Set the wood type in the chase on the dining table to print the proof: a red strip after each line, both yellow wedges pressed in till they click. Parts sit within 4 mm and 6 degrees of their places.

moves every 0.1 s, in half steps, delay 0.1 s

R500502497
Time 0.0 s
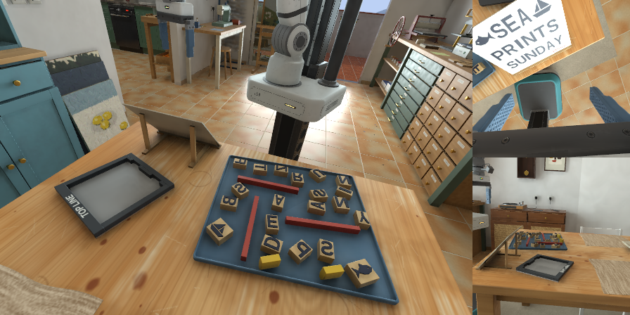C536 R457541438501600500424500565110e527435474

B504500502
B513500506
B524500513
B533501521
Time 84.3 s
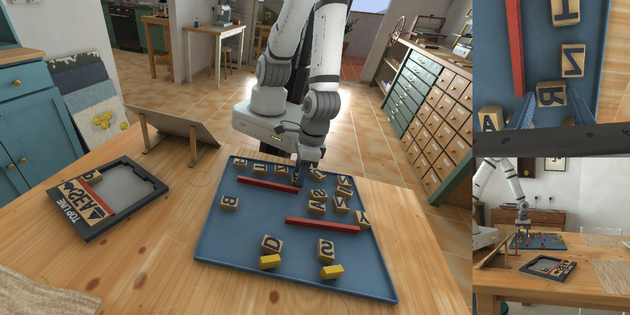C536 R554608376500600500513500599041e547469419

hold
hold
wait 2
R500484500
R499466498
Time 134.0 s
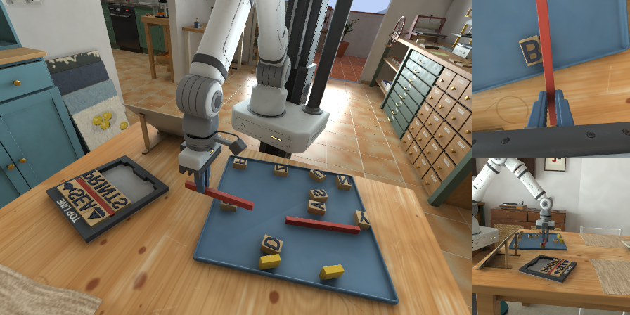C536 R484598348502600500462501408011e512478410

R404502491500512500500
R405502500500512500500
R402504511500512500500
R403504520498512501500
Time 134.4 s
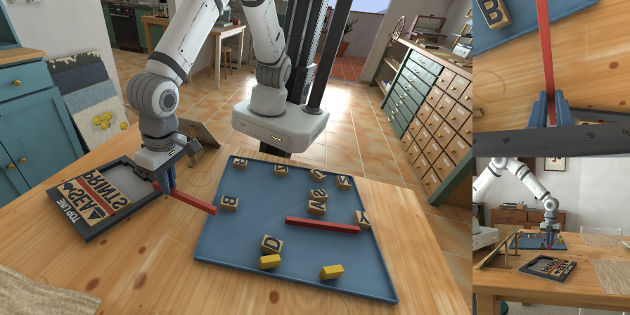C536 R464598346502600500454501411011e502484409

R403504530498512501500
R402504537500512500500
R402506547499514498500
R402510554500512500500
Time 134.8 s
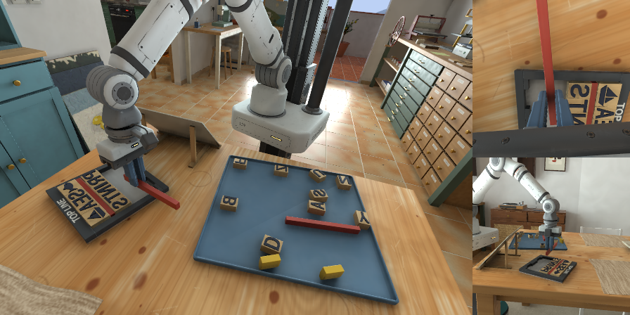C536 R441598354503600499445501416011e489489412

R411516558500512500500
R423522555500510500500
R445524540
R464522526500504500500
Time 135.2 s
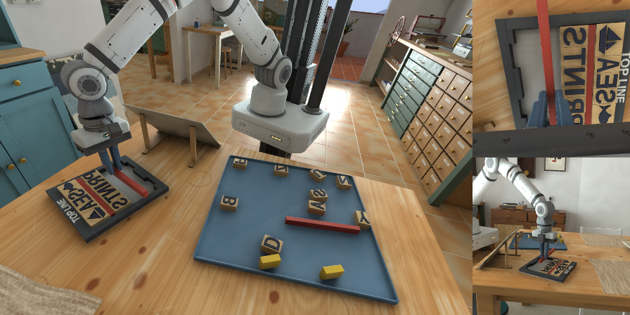C536 R425601364503600498439501421011e482492416

R483514511
R495508503
hold
hold
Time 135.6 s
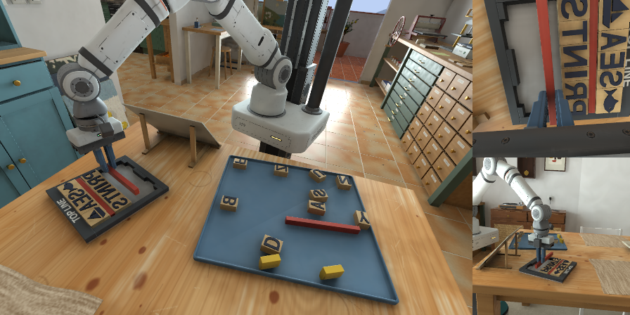C536 R420603368504600498438500422011e478494418

hold
R502514499
R502524499
R502526499
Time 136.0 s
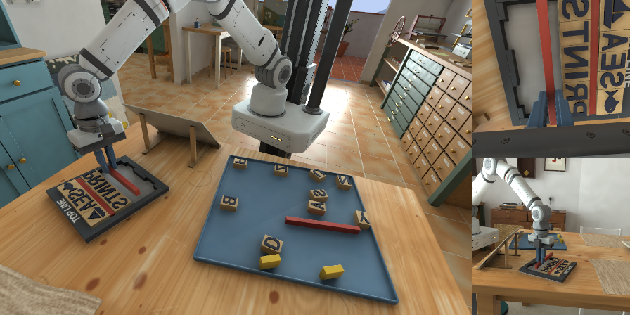C536 R421604368503600498438500422011e478494417

R499518498
R496512501
R494508502501500502500
R496512501502500503500
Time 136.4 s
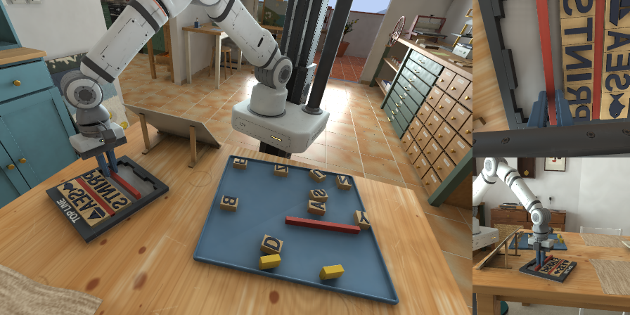C536 R420608369503600498438500422011e477496417

R500516500503500505500
R502518499505500504500
R501514497
R501508497501500502500
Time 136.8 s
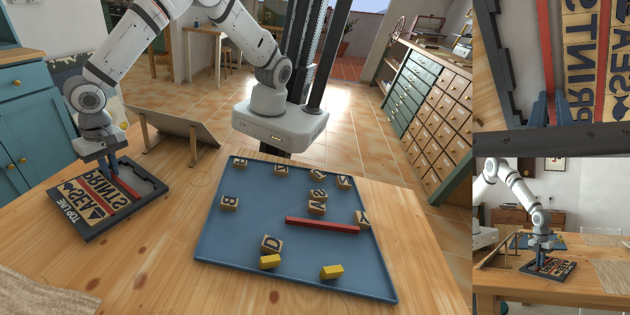C536 R420610369501600501438501421011e477497415

hold
hold
R501504497502500499510
R501504497502500499504
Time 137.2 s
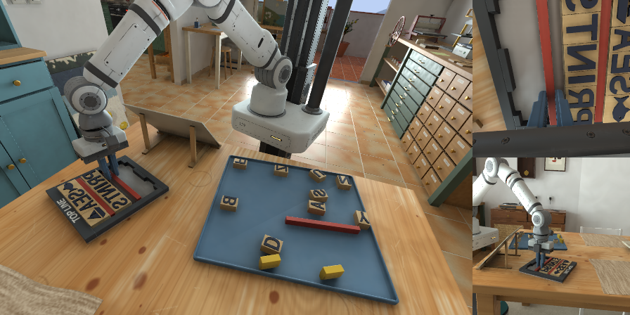C536 R420610369500600500438500422011e477497416

hold
hold
R499502498
R499492498
R502482499
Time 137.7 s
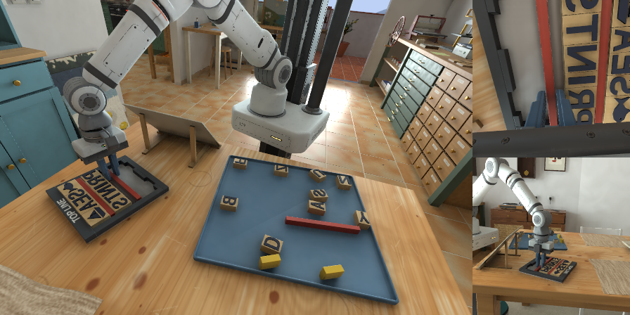C536 R420610369501600501438501422015e477497415

R515482497
R530490495
R548500497500500500500
R559506500
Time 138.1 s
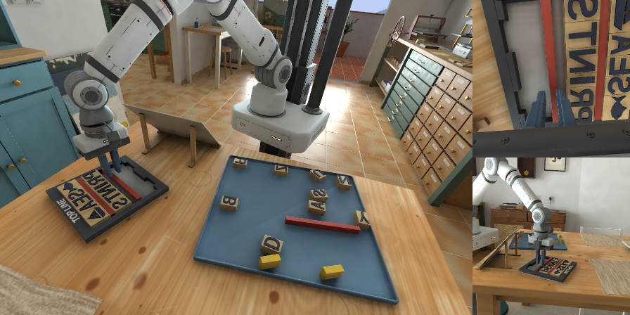C536 R423607368501600501438501422015e480494416

R548518497
R526526488
R507526486
R497518485
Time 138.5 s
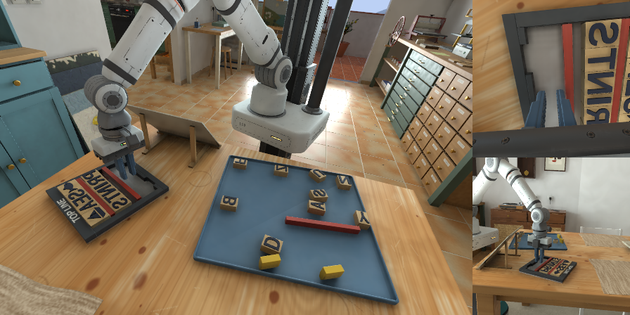C536 R432610367500600501438501422015e484492414

R489510483
R485506481
R487506484
R493504490
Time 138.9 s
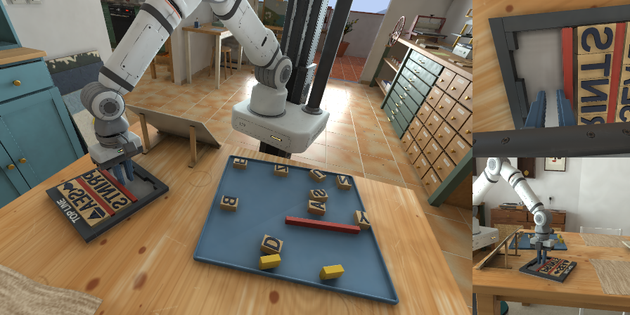C536 R431611365501600501438501422015e482494413

hold
hold
R502498499
R503490501
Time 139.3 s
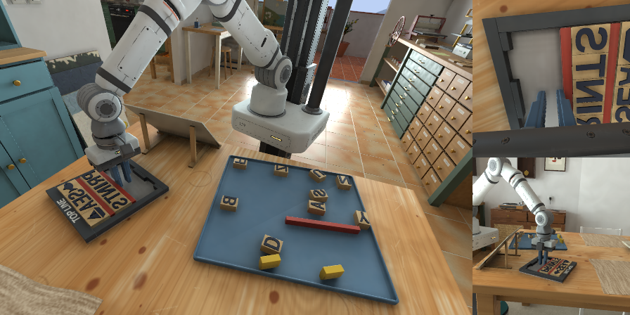C536 R430611364501600501438501422015e482495413

R503472501
R502458499500500500535
R512448497500502500500
R529444493500506500500
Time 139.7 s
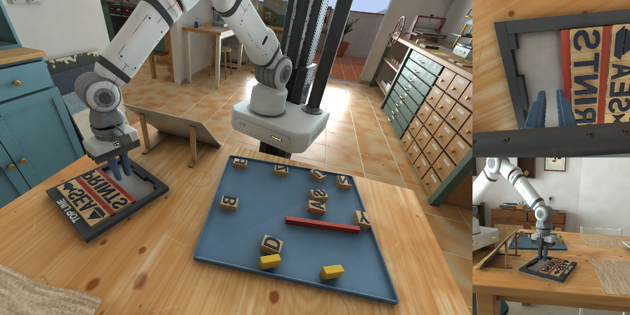C536 R431604364500600500438501422015e484492414

R560454490500510500500
R587468484500514500500
R610482481500518500500
R623492480502520499500
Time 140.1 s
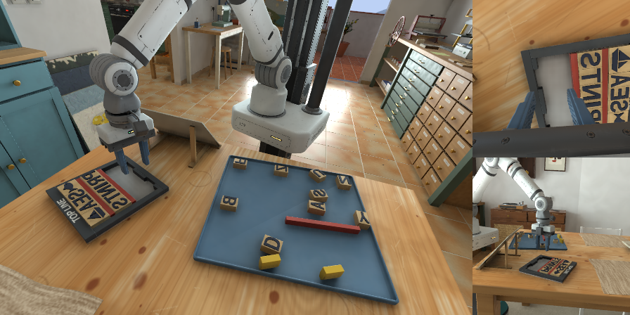C536 R444595362500600500432500427049e493483417

R629498483502520499500
R631502484500522500500
R630502487499522498500
R631504489499522498500
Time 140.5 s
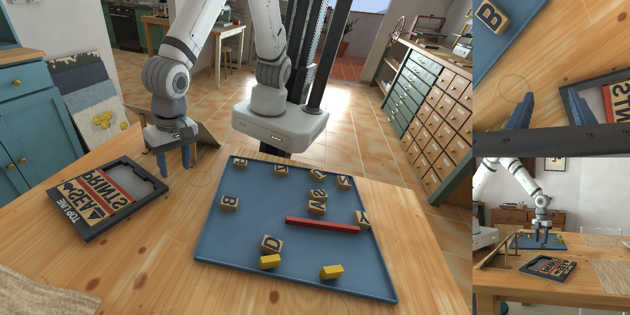C536 R471594358499600500421500438050e507476417

R632504490501520497500
R632504493501520497500
R630502494501522497500
R630502494500522500500
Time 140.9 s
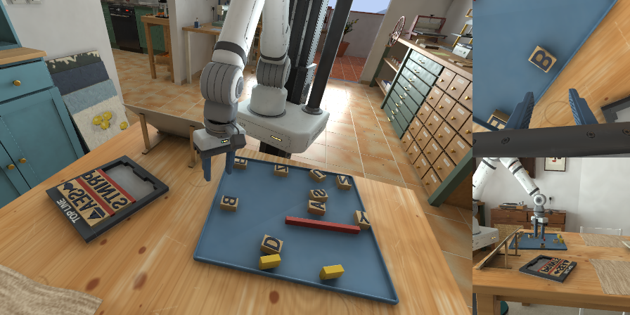C536 R501594357500600500412500453050e523470419

R632504498500522500500
R631504500499522498500
R631504503501522497500
R631504503501520497500
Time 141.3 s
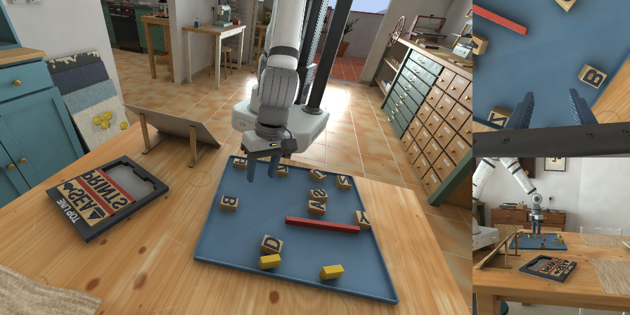C536 R525594357500600500406500465050e532469420

R632508505501520497500
R629514507501522497500
R618526509502520499500
R603536507502516499500
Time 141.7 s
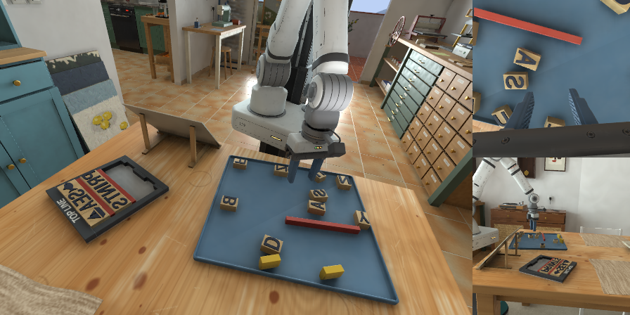C536 R552595359500600500402500480050e544468420

R574540504499512498500
R546538501499508498500
R520526501
R506512498
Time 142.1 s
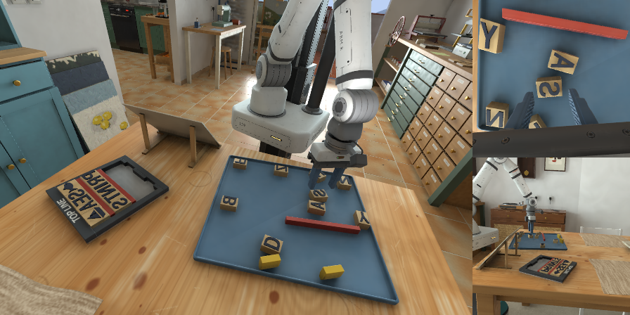C536 R565602360500600500401500488050e552471416

hold
hold
hold
R499516498
R499528498
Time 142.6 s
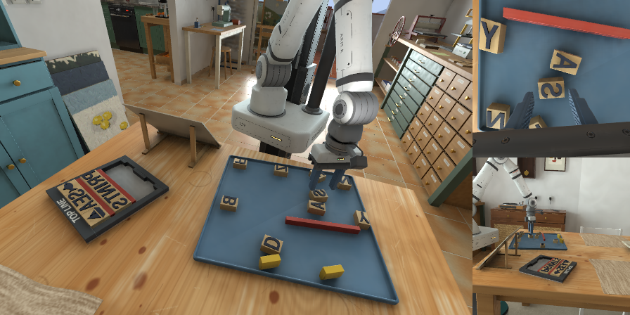C536 R566603360500600500401500488050e552472415

R499530498
R499524498
R499516498
R501510497
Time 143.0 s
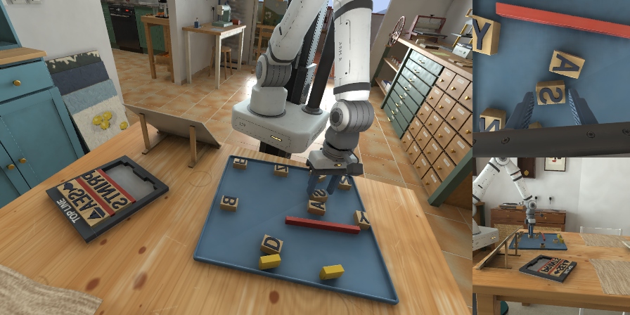C536 R566608361500600500401500488050e553474412

R501506497
hold
R500504500500500500483
hold
hold
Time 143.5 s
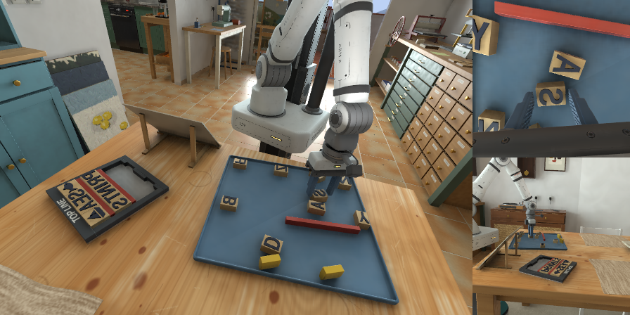C536 R566608361500600500401500488046e553474411

R501502497
hold
hold
R499504498500500500490
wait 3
R501484497
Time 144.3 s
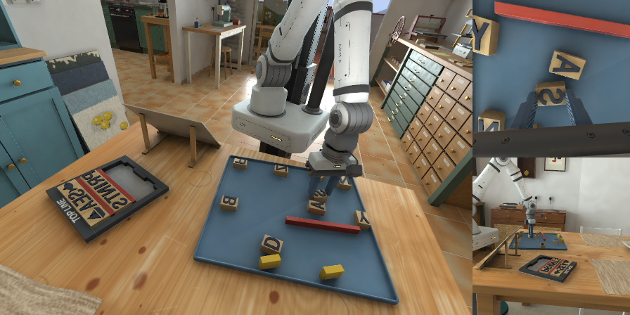C536 R566608360500600500401500488041e553474412

R499462498
R486440497
R470434494502496499500
R439442487502492499500
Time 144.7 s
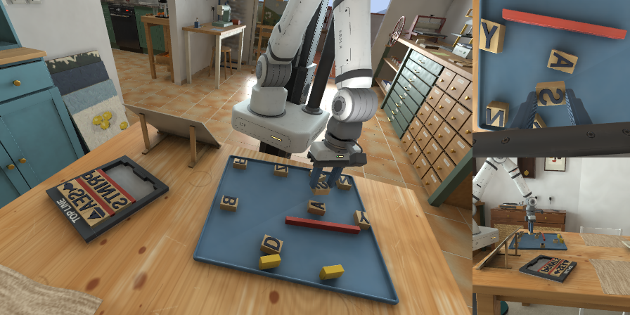C536 R564599360500600500401500487041e552471417

R411458484501486502500
R385476484501484502500
R371488486501482502500
R365498487498480501500
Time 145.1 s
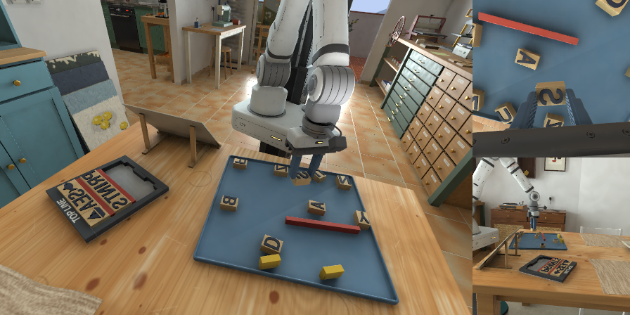C536 R545591358501600501403501478041e543467422

R366502492498480501500
R366504496501480502500
R366504496501480502500
R366506499499480503500
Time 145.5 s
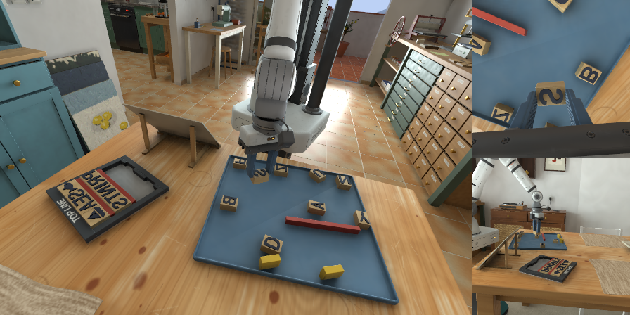C536 R517590357501600501407501464041e531467422

R366506503499480503500
R367504508501480502500
R366504511501480502500
R367504512501480502500
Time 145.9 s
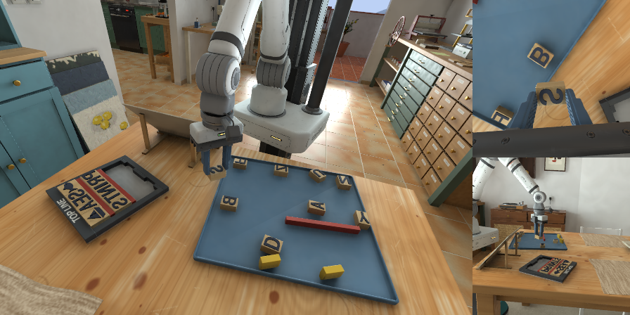C536 R486590359501600500414501449041e516471420

R368504517501480502500
R367504519499482503500
R369506523499482503500
R370504527501480502500
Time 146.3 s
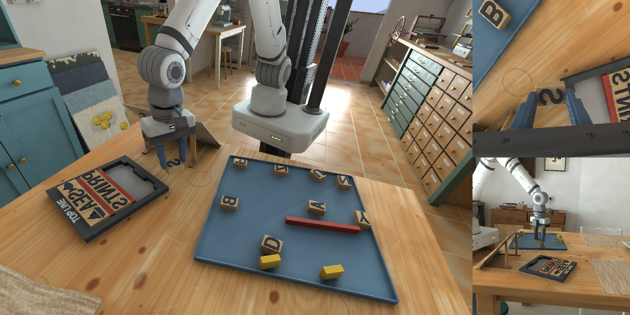C536 R459590363501600500421501438041e503475421

R371506529500480500500
R371512533500480500500
R373518535501482502500
R384530535501482502500
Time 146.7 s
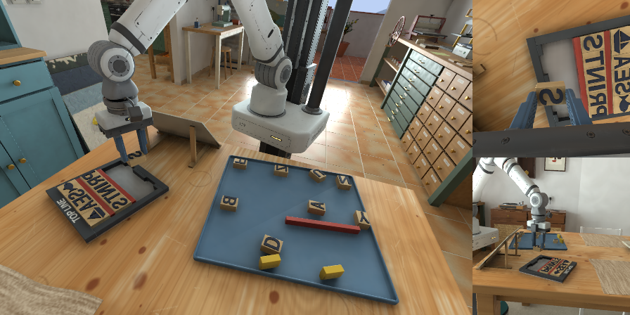C536 R433592371501600500431501427041e489482422

R401542531501484502500
R430548524501490502500
R457544514498494501500
R482528505
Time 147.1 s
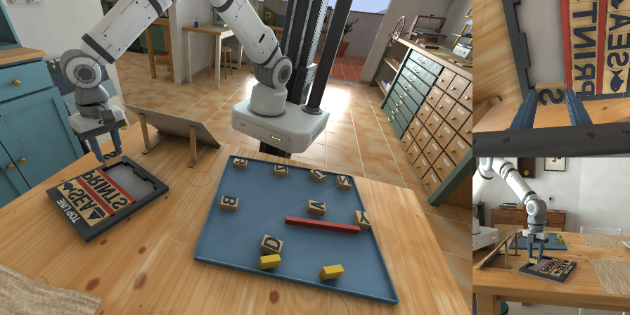C536 R418599376501600501437501422041e480489422

R494512499
hold
hold
R501518497
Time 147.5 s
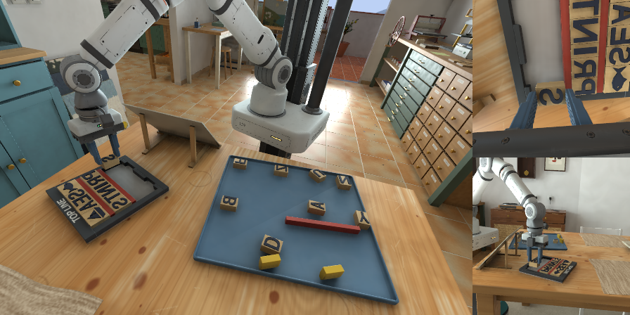C536 R416601376501600500438500422041e478491422

R501532497503500501500
R499538498
R499532498500500500500
R496522498
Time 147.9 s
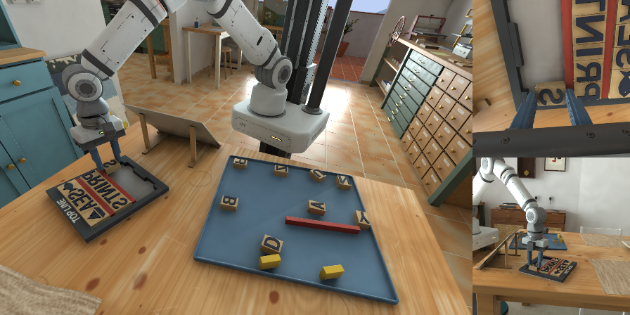C536 R416606376500600501438501422041e476494420

R492512498
R492506495
hold
hold
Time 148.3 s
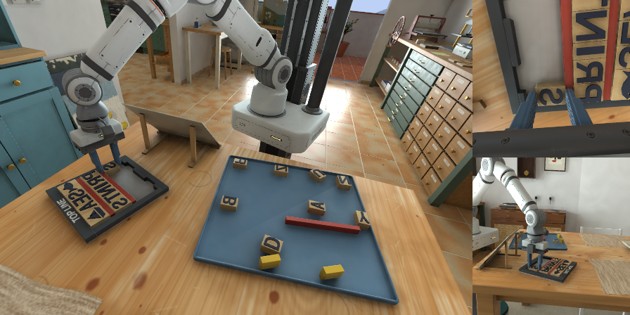C536 R415608376501600500438501422041e475496420

R499504498
R501502497500500500510
R502502499500500500503
R501500497
R498492497
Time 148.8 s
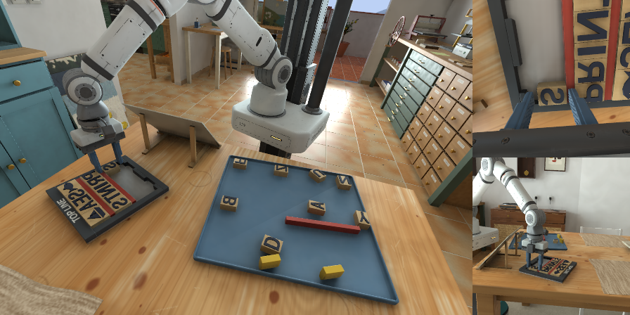C536 R416608377501600500438501422045e475495420

R498486497
R500482500
R503484498501500502506
R513484491500498500500
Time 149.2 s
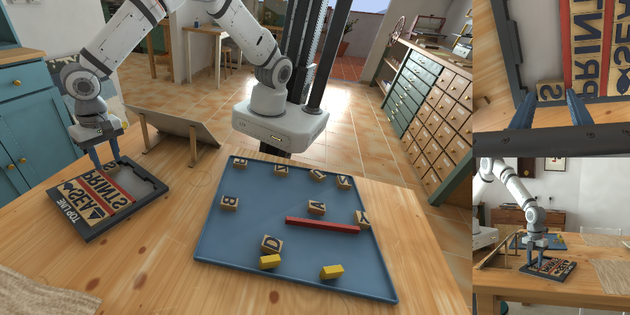C536 R415604376501600500438501422044e476493421

R530482480500494500500
R558484467500488500500
R586490456500482500500
R609496451500476500500
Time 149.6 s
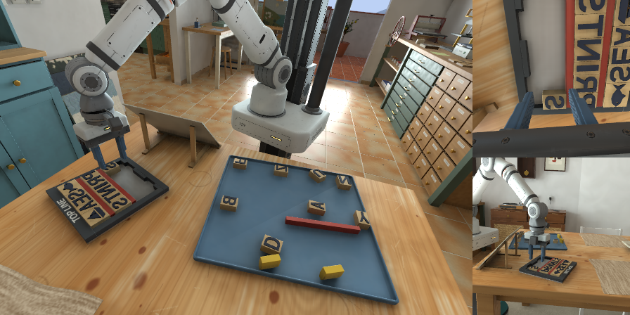C536 R424601372501600500443501418050e481490420

R621498448500474500500
R628500451500472500500
R629502457502472499500
R629504464502472499500
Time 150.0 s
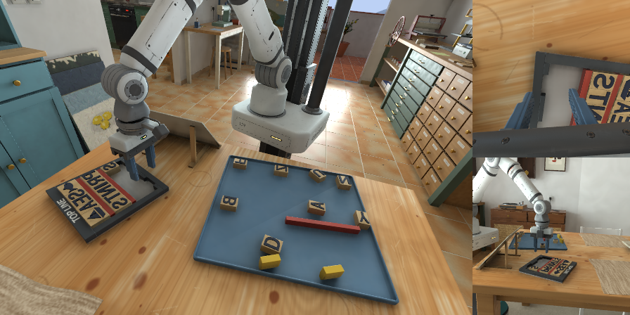C536 R449600362500600500459500409050e493483416

R628504469499474498500
R628504477499474498500
R625504483499472498500
R627502489502472499500
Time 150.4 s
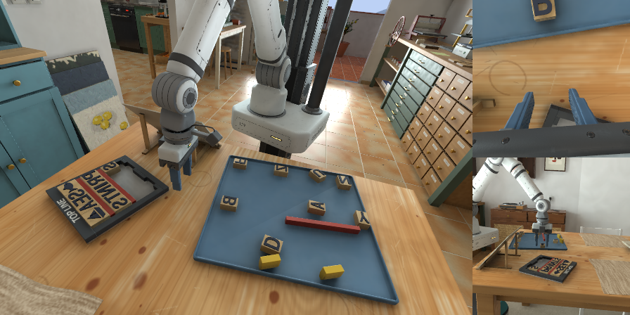C536 R475600356500600500478500403050e507478414

R627502497502472499500
R625502502500474500500
R624504508499474498500
R624504515501472497500
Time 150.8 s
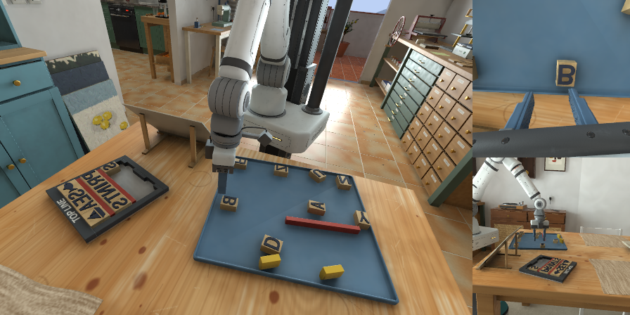C536 R501600356499600501497501400050e520474414

R626504521501472497500
R626504528500472500500
R625502535500474500500
R624502541501472497500
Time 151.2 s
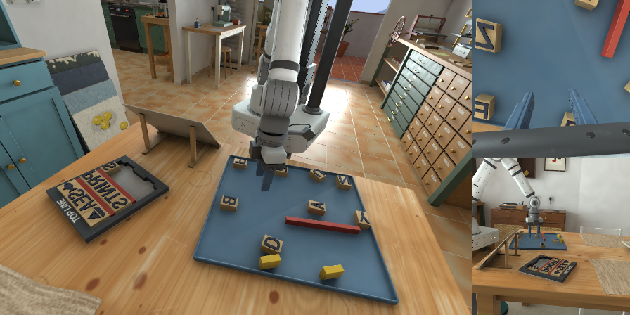C536 R527600361499600500518501402050e532470417

R623504546501472497500
R623506554501472497500
R622508559502474499500
R612510558502476499500
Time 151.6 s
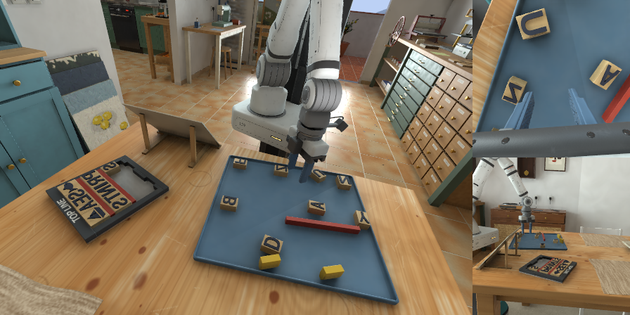C536 R553600372500600500537500407050e544467423

R597512554502480499500
R568514539501486497500
R542514525499490498500
R518510510
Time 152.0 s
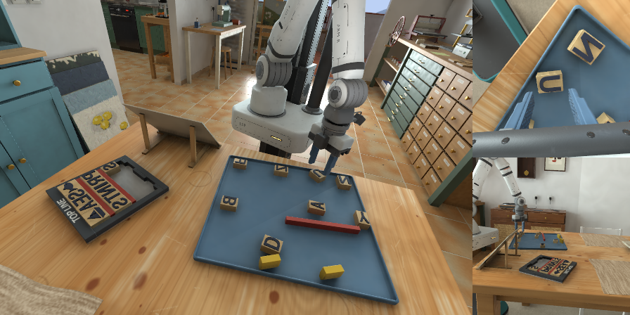C536 R571603382500600500549500413050e555466427

R506506501
hold
R501504497502500499500
hold
